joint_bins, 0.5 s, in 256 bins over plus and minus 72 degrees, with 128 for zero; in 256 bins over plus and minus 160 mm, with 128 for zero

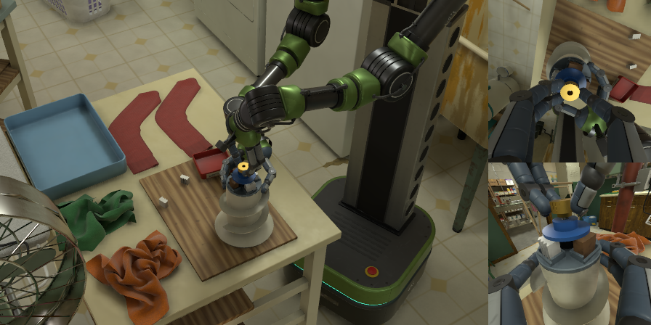R joints 0 1 75 88 -64 -6, 620 -67 158, 90 41 -17, 42 -91 0, 81, tips 0 -50 145, 12 48 146, -12 49 146. L joints -21 37 67 38 -94 108, 626 -63 232, 0 2 -100, -16 -99 -1, 19, tips 0 21 145, 12 -16 146, -12 -14 146. Torso joints 745. Base. Camera 1493 619 1309, -56 -44 -70, -62 79 0

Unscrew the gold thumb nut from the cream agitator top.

128 128 128 128 128 128 134 128 128 128 128 128 128 128 128 128 125 122 138 108 146 168 33 128 133 129 128 122 130 128 125 129 128 128 128 128
